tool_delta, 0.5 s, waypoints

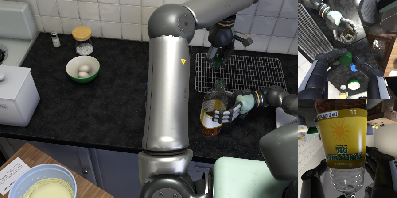R 242 942 788, -99 8 -15, 15 0 -99, 69, tips 0 -44 144, 23 42 146, 0 42 146, -23 42 146. L 223 740 815, -1 100 0, -64 -1 -77, 29, tips 0 19 144, 23 -9 143, 0 -28 147, -23 -14 144. Camera 1087, 0 75 66, 100 0 0

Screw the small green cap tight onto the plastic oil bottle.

R500500501500500500485t500535491i500478497m500478497r500477496 L504495497500500499485t500484494i500499501m500527490r500504498
